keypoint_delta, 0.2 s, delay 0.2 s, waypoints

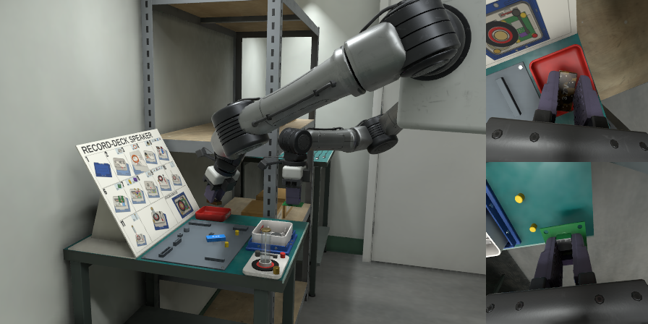R 153 333 1190, 0 100 0, 28 0 96, 15. L -87 341 1253, -34 87 36, 73 0 69, 21. Base. Camera 410, 0 18 98, 100 -1 0

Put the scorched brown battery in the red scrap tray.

R501500500500500503496500494 L498513505497500496504500502 B500500500
